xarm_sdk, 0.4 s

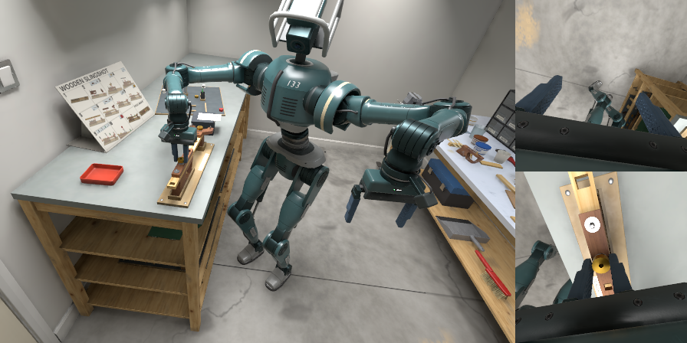R 478 -106 126, 0 1 -100, 67 -74 0, 25. L 353 535 268, -1 0 -100, 71 -71 -1, 110. Base. Camera 883 642 690, -60 -55 -58, -72 68 10
right.set_servo_cartesian([478.0, -106.1, 125.6, -179.7, -0.2, 42.4])
right.set_gripper_position(191)
left.set_servo_cartesian([352.7, 535.4, 267.8, -179.5, 0.2, 45.0])
left.set_gripper_position(850)
base.move(0.0, 0.0, 0.0)

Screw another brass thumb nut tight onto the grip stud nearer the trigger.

right.set_servo_cartesian([478.0, -106.2, 125.6, -179.9, 0.3, -10.3])
right.set_gripper_position(101)
left.set_servo_cartesian([352.6, 535.3, 267.7, -179.5, 0.2, 45.0])
